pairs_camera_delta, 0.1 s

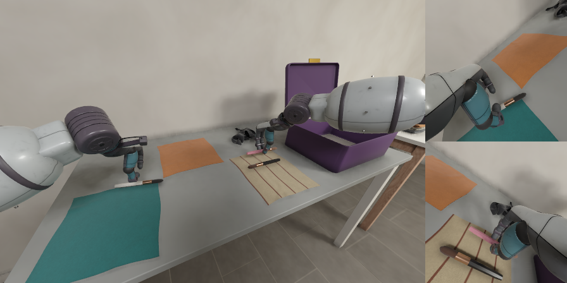R 236 33 721, -1 88 48, -34 -45 82, 12, tips 21 41 153, 30 73 155, 5 73 155. L -269 114 554, 0 88 47, 20 47 -86, 18, tips 24 -31 133, 26 -84 135, 8 -54 93. Base. Head -16 28. Camera 1212, 0 -88 -47

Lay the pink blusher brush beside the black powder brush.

R: position x=-5 y=+15 z=-20 rotation rx=+0.0 ry=-0.4 rz=-0.3 grip=-12 thumb thumb_x=+1 thumb_y=+10 thumb_z=-3 index index_x=+0 index_y=-6 index_z=-2 middle middle_x=+0 middle_y=-4 middle_z=-1 | L: position x=+0 y=+0 z=+0 grip=-1 thumb thumb_x=+0 thumb_y=+0 thumb_z=+0 index index_x=+0 index_y=+0 index_z=+0 middle middle_x=+0 middle_y=+0 middle_z=+0 | base forward=+0 left=+0 turn_left=+0.0
